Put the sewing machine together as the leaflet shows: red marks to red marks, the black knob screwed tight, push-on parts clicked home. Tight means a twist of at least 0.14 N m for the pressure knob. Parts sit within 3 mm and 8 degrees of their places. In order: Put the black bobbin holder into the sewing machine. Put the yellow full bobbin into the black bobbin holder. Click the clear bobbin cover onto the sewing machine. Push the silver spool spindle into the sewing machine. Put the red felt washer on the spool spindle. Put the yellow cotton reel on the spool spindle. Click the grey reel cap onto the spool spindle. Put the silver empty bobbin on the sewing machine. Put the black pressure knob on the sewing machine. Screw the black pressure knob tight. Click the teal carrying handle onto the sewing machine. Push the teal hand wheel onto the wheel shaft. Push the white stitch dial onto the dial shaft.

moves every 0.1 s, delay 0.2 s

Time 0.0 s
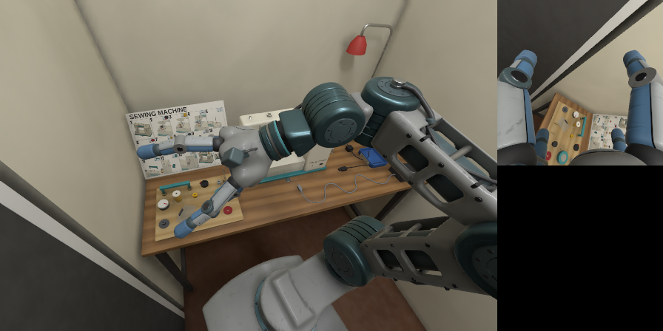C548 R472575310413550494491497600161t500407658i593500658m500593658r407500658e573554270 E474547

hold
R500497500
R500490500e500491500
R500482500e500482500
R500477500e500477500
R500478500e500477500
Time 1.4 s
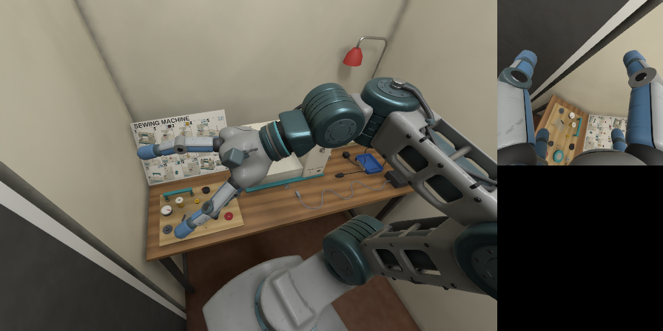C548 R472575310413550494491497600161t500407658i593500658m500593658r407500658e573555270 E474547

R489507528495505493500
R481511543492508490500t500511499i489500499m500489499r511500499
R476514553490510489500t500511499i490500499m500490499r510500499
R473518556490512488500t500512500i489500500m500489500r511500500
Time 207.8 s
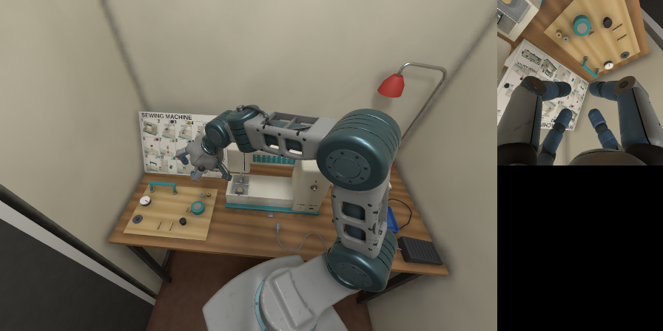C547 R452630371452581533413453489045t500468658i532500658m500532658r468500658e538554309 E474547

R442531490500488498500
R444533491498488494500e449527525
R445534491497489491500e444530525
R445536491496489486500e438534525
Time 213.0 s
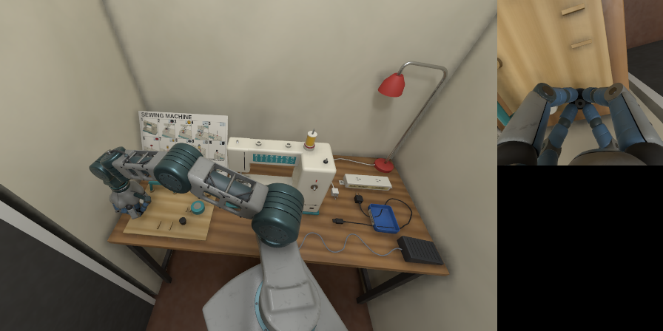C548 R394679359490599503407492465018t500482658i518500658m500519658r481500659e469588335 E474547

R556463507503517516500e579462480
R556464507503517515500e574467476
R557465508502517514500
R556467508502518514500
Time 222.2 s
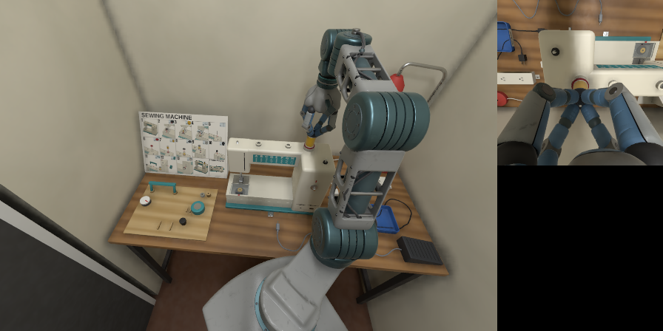C548 R555610393500600500436500577012t500485656i515500656m500515656r485500656e553551321 E474547

hold
Rm500496498
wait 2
R500496500
R500492500
R500490500
R500490500
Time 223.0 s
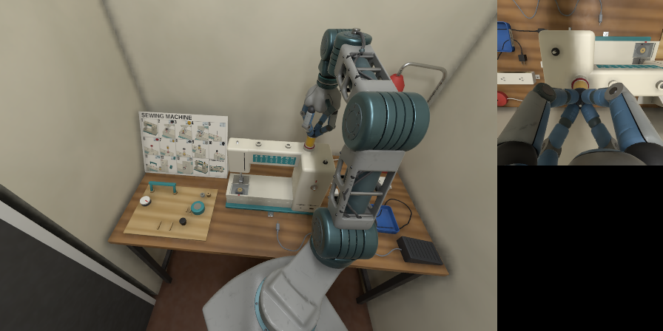C548 R555609393500600500436500577012t500484656i516500656m500516657r484500656e553551321 E474547

R500490500
R500490500
hold
R500498500
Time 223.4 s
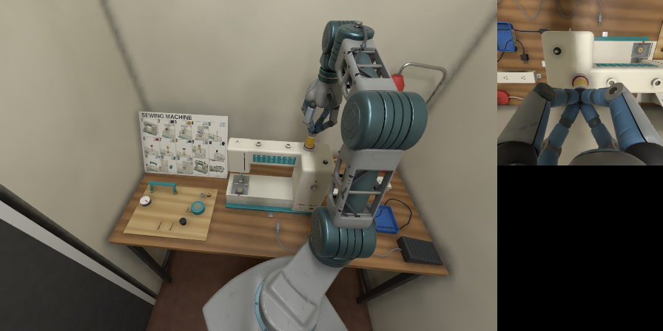C548 R555605393500600500436500577012t500484656i516500656m500515657r484500656e553551321 E474547

hold
hold
R499501500
R499502501
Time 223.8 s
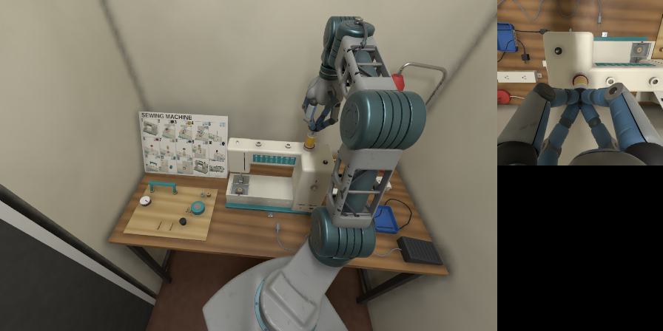C548 R555604393500600500436500577012t500484656i516500656m500515657r484500656e552551322 E474547

R499504501
R500506500
R500504500
hold
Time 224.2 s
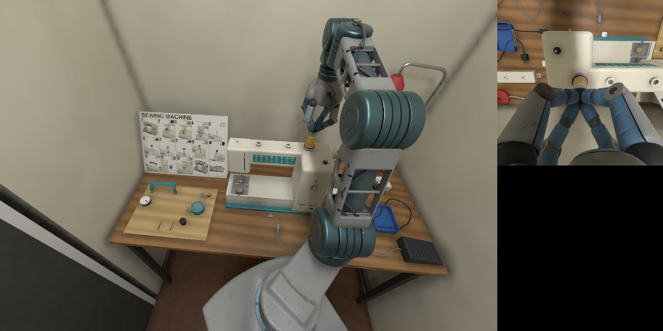C548 R555605393500600500436500577012t500484656i516500656m500515657r484500656e552551322 E474547

hold
R500506500
R500512500
R500512500
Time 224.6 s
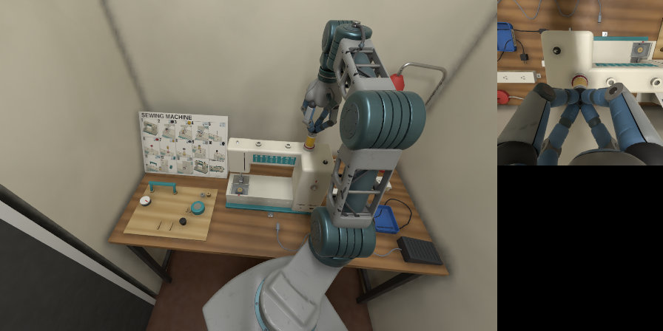C548 R555606393500600500436500577012t500484656i516500656m500515657r484500656e552551322 E474547

R500508500
R500505500
R500504500
R500505500i497500499r503500499
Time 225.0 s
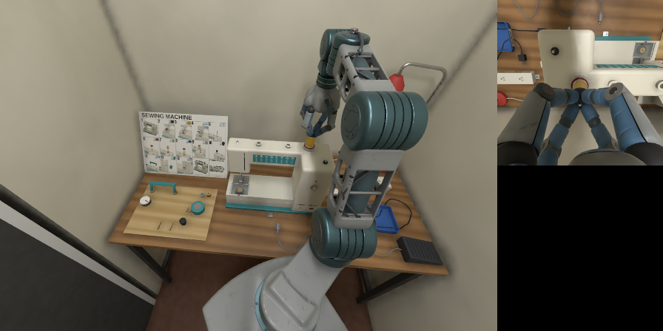C547 R555610393500600500436500577012t500484656i516500656m500515656r484500656e553551321 E474547

R500507500t500502499m500495498r504500498
Ri496500498r505500498
R500506500
hold
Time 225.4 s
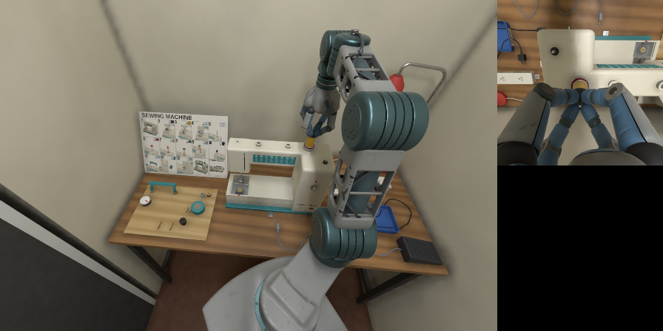C547 R555611393500600500436500577012t500484656i515500656m500515656r485500656e553551321 E474547

hold
R500504500
R500502500
R500500500
R500499500
R500498500
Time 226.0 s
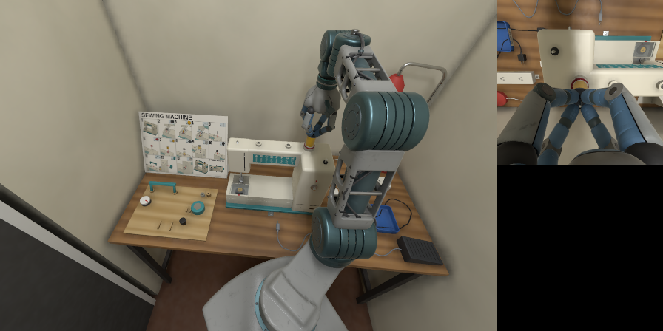C547 R555610393500600500436500577012t500484656i515500656m500515656r485500656e553551321 E474547

hold
Rm501494497
Rr505500497
Ri497500499m500496498r504500498
Rt500501500i499500500m500499500r501500500
Rt500499500i501500500m500501500r499500500
Rt500497500i503500500m500503500r497500500
Rt500495500i504500500m500504500r496500500
Rm500505500r496500500
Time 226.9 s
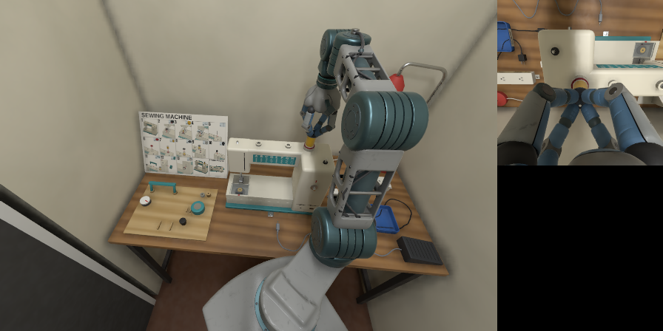C548 R555610393500600500436500577013t500484656i516500656m500516657r484500657e553551321 E474547

Rt500497500i504500500m500505500r496500500
Rt500498501i503500501r496500501
Rt500498501i503500501m500502501
hold
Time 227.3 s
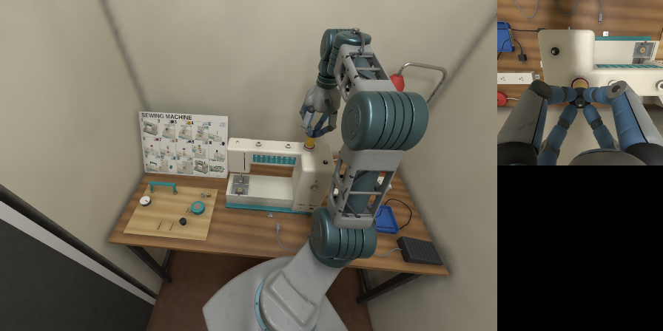C548 R555610393500600500436500577023t500479656i520500656m500521657r480500656e553551321 E474547

hold
R500487500t500499500m500501500
R497475500501500500500
R485470499508500500500
R471472497516500501500
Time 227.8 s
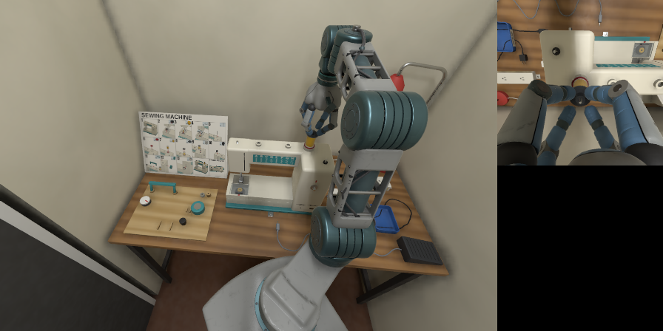C548 R555606393500600500436500577028t500477657i523500657m500523658r477500657e553551321 E474547

R460480495524500502500e493494447
R452490495528500505500e496499438
R443498495529498508500
R439503495526497510500
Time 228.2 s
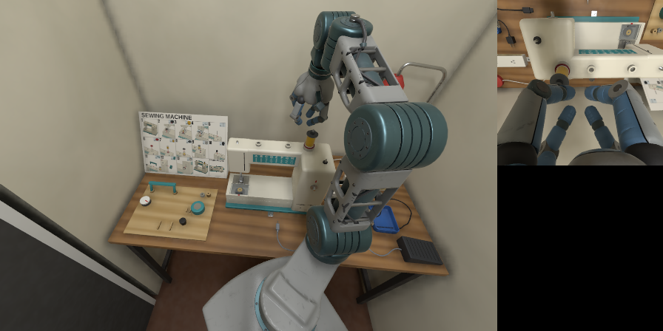C547 R542597393498596526437479574029t500476657i523500657m500524657r477500657e550548309 E474547

R438509496518496510500
R436514498509495510500
R436519499502494508500
R438523498498493507500
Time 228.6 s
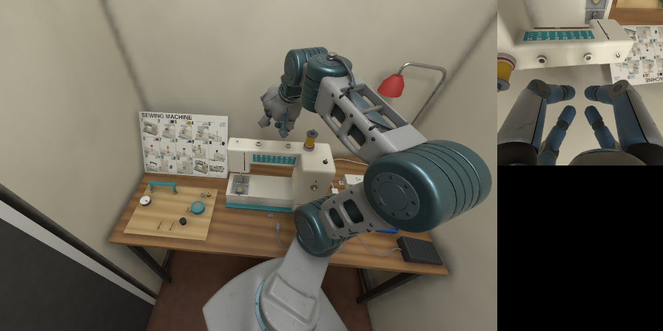C547 R516598392485582555439449560029t500476657i523500657m500524657r477500657e553552290 E474547

R439527498495493505500
R442531499492494503500
R444536500490495500500
R447541500488495497500
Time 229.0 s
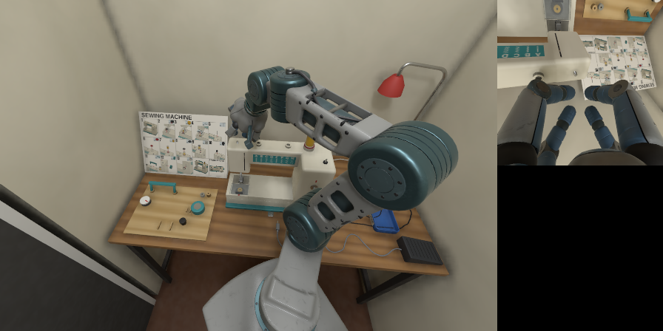C547 R487610391473583548438446557029t500476657i523500657m500524657r477500657e546550301 E474547

R451545500487496495500
R455548500486497493500
R459552500485497492500
R463556500486498491500
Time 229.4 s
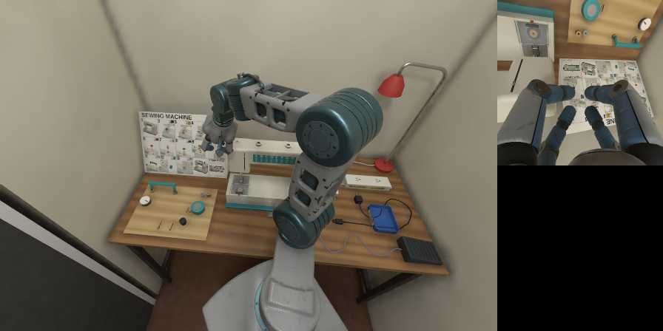C548 R468626391476591533432460561029t500476657i523500657m500524657r477500657e533548314 E474547

R469559501487498490500
R474561500489498490500
R480563500490499491500e455529537
R484564501492499493500
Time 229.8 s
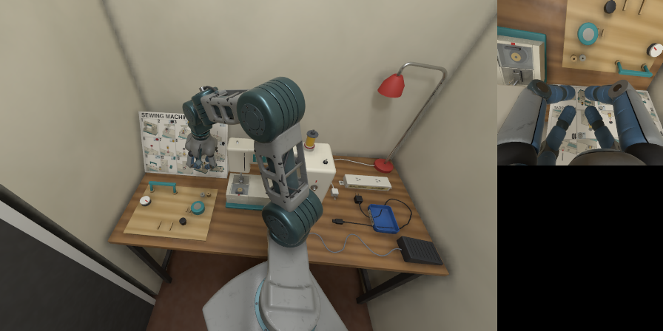C548 R454650390488599512426483565029t500476657i523500657m500524657r477500657e509553333 E474547

R490562501494499495500
R493558500497499497500
R495546500499500498500
R498532501499500499500
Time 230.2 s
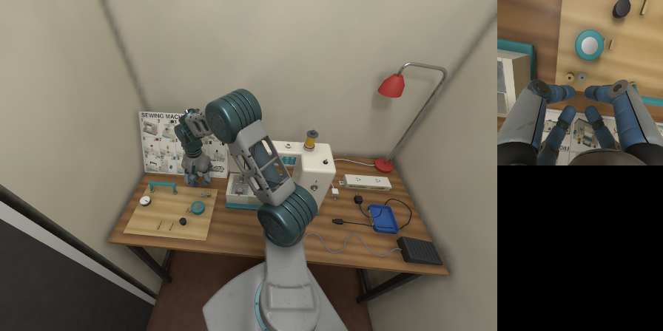C548 R448677390498600501424498565029t500476657i523500657m500524657r477500657e491566348 E474547

R499516501
hold
hold
hold
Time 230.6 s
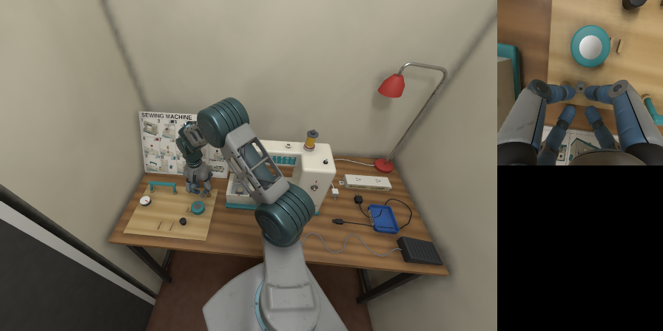C548 R447689390500600499424500565029t500476657i523500657m500524657r477500657e484574353 E474547

R500509496
R500517492
R500520493
R500516497
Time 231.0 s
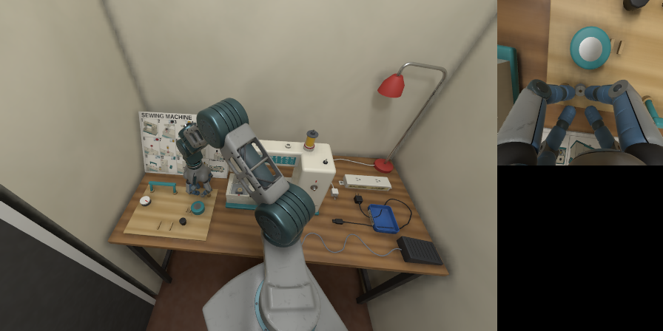C548 R447691389500600500424500565029t500476657i523500657m500524657r477500657e484574353 E474547

R500509500
R500503500
hold
Rt500504500i496500500m500495500r504500500
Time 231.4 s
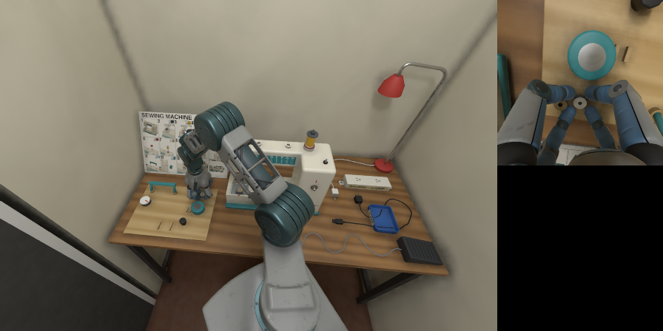C547 R447696388500600500424500565028t500476657i523500657m500523657r477500657e482578354 E474547

hold
Rt500504500i496500500r505500500
Rt500505500i496500500m500495500r505500500
Ri496500500m500495500r505500500
Rt500501500i499500500m500499500r501500500
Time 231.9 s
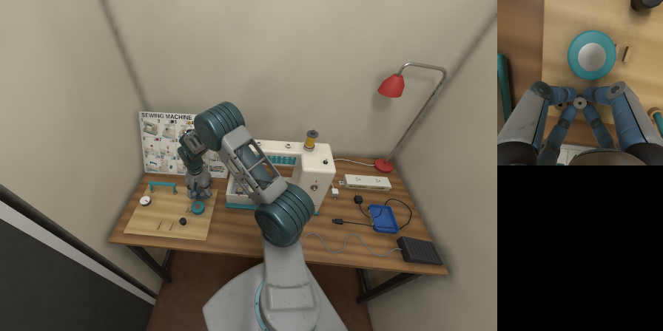C547 R447696388500600500424500565020t500480657i519500657m500519657r481500657e482577354 E474547

Rt500503498i495500497m500495497r505500497
Rt500504497i492500496m500492496r508500496
hold
hold
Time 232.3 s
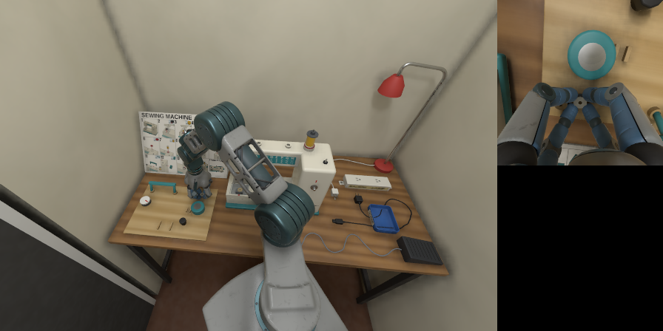C547 R447696388500600500424500565017t500482658i518500658m500518658r482500658e482577354 E474547

Rm500493497
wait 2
R500495500
R500489500
R500484500
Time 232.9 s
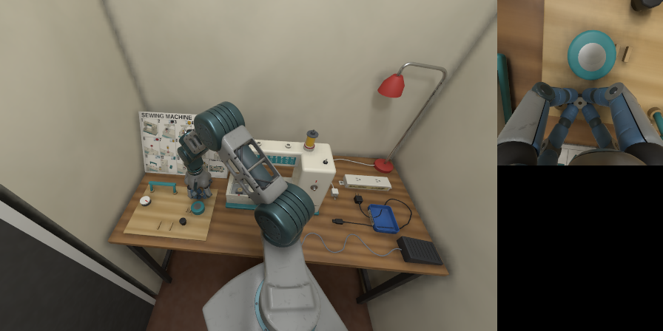C548 R447696388500600500424500565016t500482657i518500657m500517657r483500657e482577354 E474547

R501485500
R500490500
hold
hold
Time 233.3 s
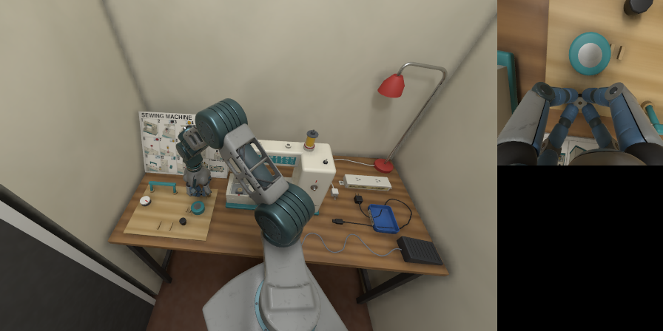C547 R447691388500600500424500565016t500482657i518500657m500517657r483500657e484574353 E474547

hold
R502487500501500501500
R503471500503500503500
R506453499505500505500
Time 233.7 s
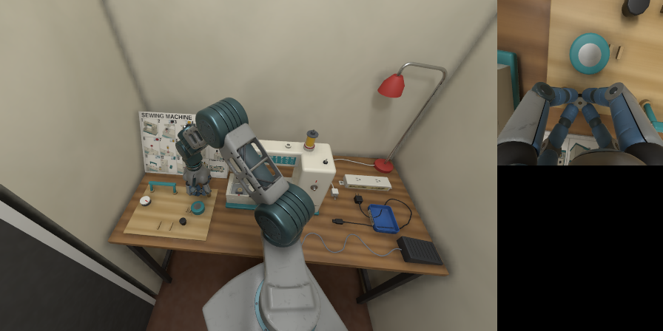C548 R447689388500600500424500565016t500482657i518500657m500517657r483500657e484574352 E474547

R509443499507500507500
R513438499511500510500
R518437498514500513500
R523438498517500515500
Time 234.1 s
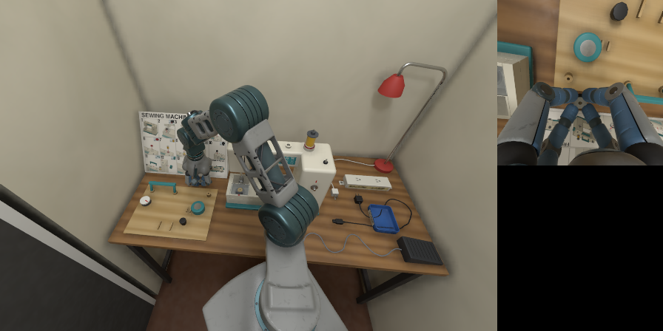C548 R449669388491599509425487564016t500482657i518500657m500517657r483500657e495562344 E474547

R527441498518501515500
R533444497517501512500
R537446497515501509500e564495456
R542450497512502505500
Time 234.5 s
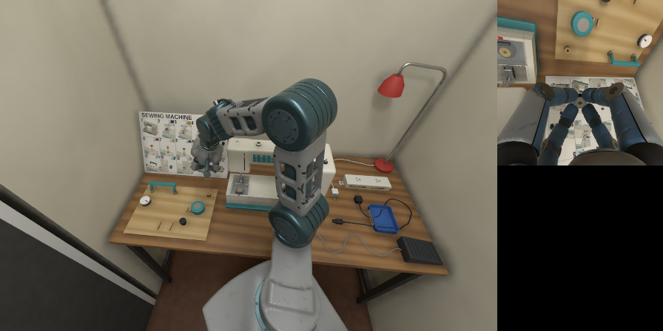C548 R461640387469588536432453556016t500482657i518500657m500517657r483500657e527549319 E474547

R546453497508503502500
R549458497505504498500
R553463496502504494500
R556468496500504492500
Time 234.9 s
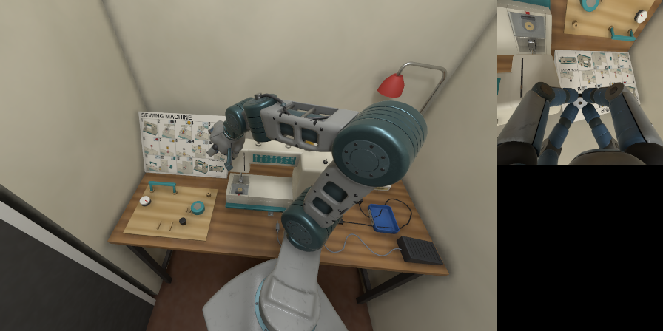C547 R477621386466580549436442551016t500482657i518500657m500517657r483500657e545549306 E474547

R558472496497505491500
R561478495494505490500
R563483494491504489500
R564489494487504488500
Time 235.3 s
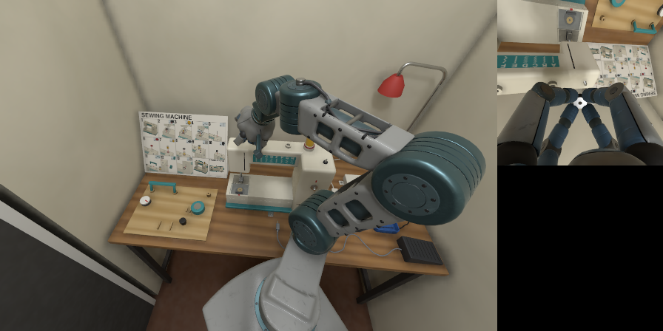C547 R502608384478584550434449555016t500482657i518500657m500517657r483500657e557552294 E474547

R564493494484504488500
R564499494482503490500
R565505493481502492500
R565511493481501494500
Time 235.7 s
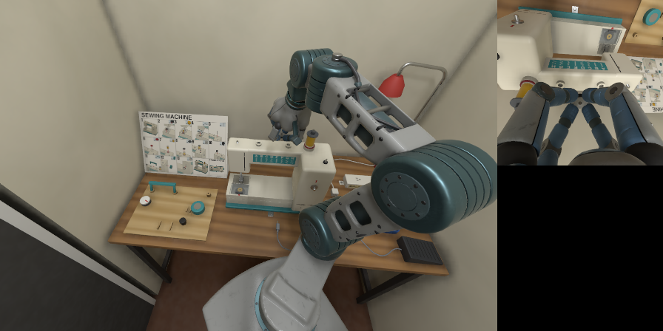C548 R529604381494594534430471566016t500482657i518500657m500517657r483500657e555551289 E474547

R562517493481500497500
R555523492484500499500
R546528493488501500500
R528527495493501500500
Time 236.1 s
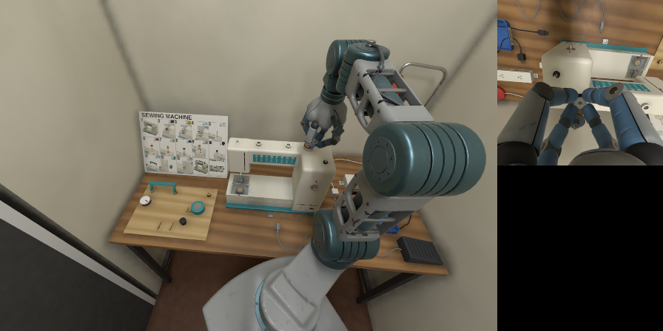C548 R556610376500600508430494571016t500482657i518500657m500517657r483500657e553549297 E474547

R512524498t500503499m500493496
R502514500
R499505500500500499500
hold
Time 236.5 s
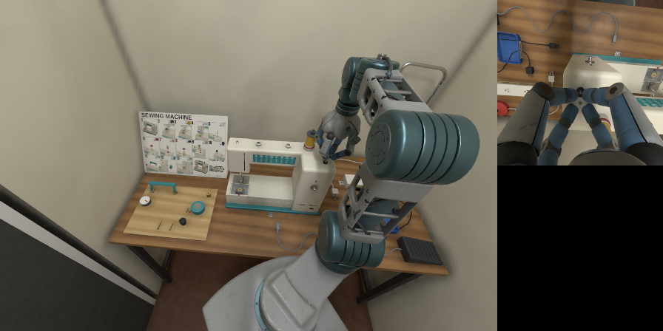C548 R566620374499600500430500572016t500482657i518500657m500517657r483500657e556548303 E474547

hold
R500500500500491500500
R500501500500482500500
R500502500500480500500
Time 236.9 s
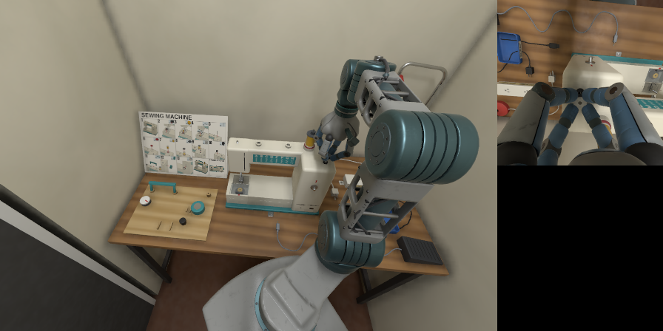C548 R566621375500600500427500568016t500482657i518500657m500517657r483500657e556548303 E474547

R499501500500482500500e505500499
R499500500500489500500
hold
hold
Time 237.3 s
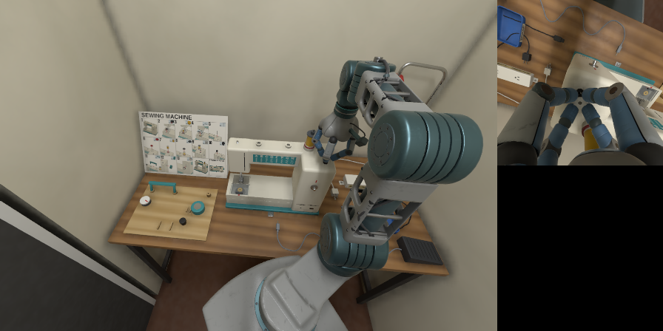C548 R565621375500600500413500549016t500482657i518500657m500517657r483500657e557549303 E474547

R500501500
R500503500
R500505500
R500506500
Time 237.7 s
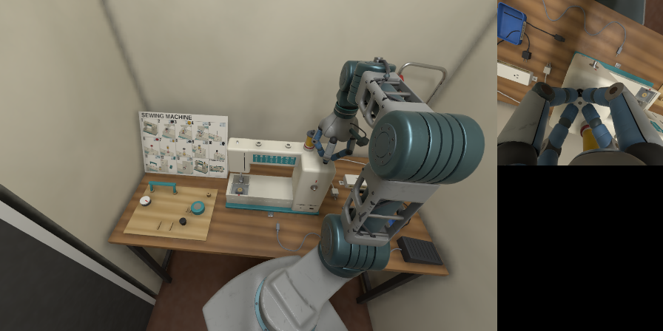C547 R565622375500600500412500548016t500482657i518500657m500517657r483500657e557549303 E474547

hold
Ri493499496m500494497r507499496
hold
hold
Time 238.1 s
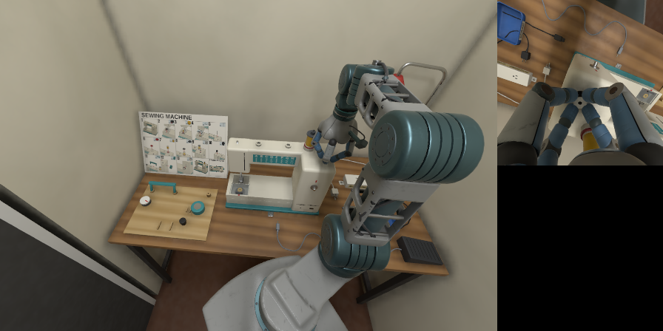C548 R565623375500600500412500548016t500482657i518500657m500517657r483500657e557549304 E474547

R500503500
R500505500
R500506500i493499497r507499497
R500506500t500502499i495499498m500496498r505499498
Rt500501499i498500499m500499499r502500499
